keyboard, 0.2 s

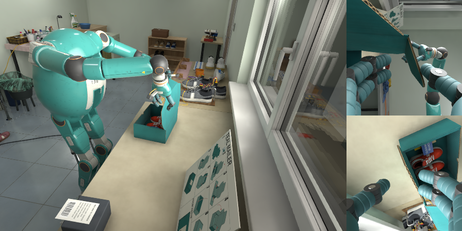R -17 446 874, 10 92 39, -83 -14 54, 38, tips 0 -28 146, 12 27 147, -12 27 147. L 7 453 1202, 18 -1 -98, -6 -100 0, 39, tips 0 31 145, 12 -25 146, -12 -25 147. Base. Camera 1476, 3 49 87, 100 -6 0

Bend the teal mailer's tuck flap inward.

L> d1 r7 w27 i2 e1 j3 z3
